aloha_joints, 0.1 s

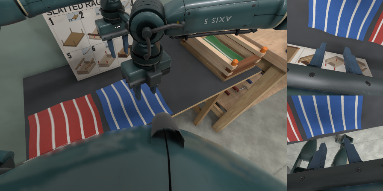R joints 101 11 -98 106 -81 82 59, 349 33 171, 0 0 -100, 58 -81 0, 40. L joints 93 31 -92 83 93 -90 -93, 524 149 171, -1 0 -100, -58 82 0, 40. Torso joints 386. Base. Head 7 54. Camera 101 9 504, 58 7 -81, 12 -99 0
[1.632, 0.546, -1.608, 1.451, 1.630, -1.576, -1.621, 0.37, 1.766, 0.185, -1.702, 1.856, -1.409, 1.423, 1.027, 0.37, 0.386, 0.000, 0.000, 0.000, 0.119, 0.951]

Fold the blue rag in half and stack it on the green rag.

[1.631, 0.542, -1.608, 1.446, 1.631, -1.577, -1.623, 0.37, 1.765, 0.186, -1.703, 1.855, -1.409, 1.423, 1.024, 0.37, 0.387, -0.010, 0.012, 0.000, 0.117, 0.950]
